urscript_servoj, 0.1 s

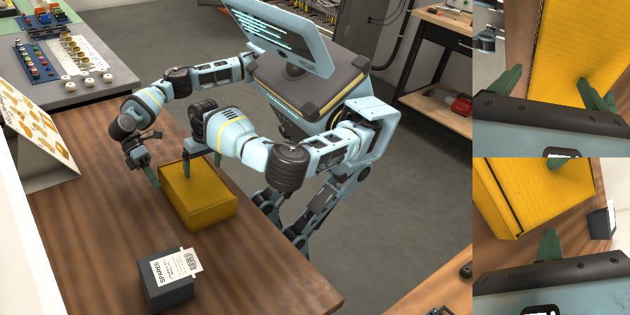R joints 115 20 -86 56 133 -70 29, 627 -22 857, -18 77 -62, 14 64 75, 0. L joints 131 15 -91 97 96 -90 -6, 480 8 887, 2 0 -100, 100 4 2, 99. Torso joints 314. Base. Camera 904 826 1688, -43 -64 -63, -85 52 5
servoj([2.0110, 0.3514, -1.5009, 0.9839, 2.3284, -1.2223, 0.5010]) # right
rq_move(255) # right
servoj([2.2872, 0.2586, -1.5956, 1.6978, 1.6816, -1.5651, -0.0963]) # left
rq_move(26) # left
set_torso([0.314])
set_base([0.000, 0.000, 0.0000])

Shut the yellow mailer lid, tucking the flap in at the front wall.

servoj([2.0178, 0.4133, -1.5025, 1.0728, 2.3202, -1.1799, 0.5494]) # right
servoj([2.3220, 0.2554, -1.5937, 1.6784, 1.7286, -1.5768, -0.1124]) # left
set_torso([0.313])
